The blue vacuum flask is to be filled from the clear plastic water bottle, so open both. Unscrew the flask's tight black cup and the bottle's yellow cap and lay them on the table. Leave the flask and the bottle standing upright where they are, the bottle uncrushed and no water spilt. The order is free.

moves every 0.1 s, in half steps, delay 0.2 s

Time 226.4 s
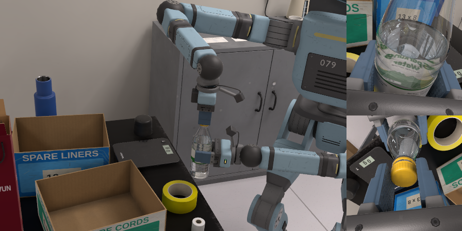C529 R535679569501600502499502400031e504622663 L530707570400499507507499600057e675702555

R501492497498396501500
R501488497497394499500
R501488497497394499500e498504505
R500490500498402501500e499500503 L500498500
R501494502500440500500e500500500
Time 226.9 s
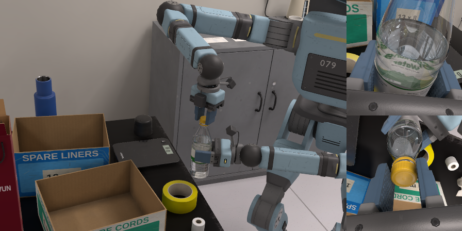C529 R535678569500600501583501445031e504623663 L530707570400500507507499600057e675701554

R501498502500480500500 L501498497500500500506
R500502500 L500498500
R500502500500500500500
hold
hold
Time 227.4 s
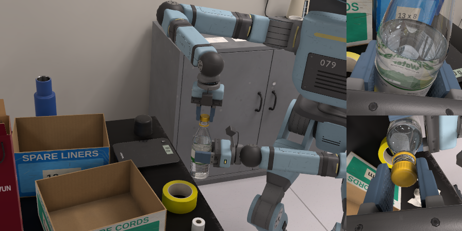C529 R535677569500600500599500488031e503623664 L530707570400500507507500600056e675700553

R501480502500502500500
R495464507500504500500
R466466530500514500500
R433482555500522500500e495502573 L500498500
R415508572500522500500e496516589
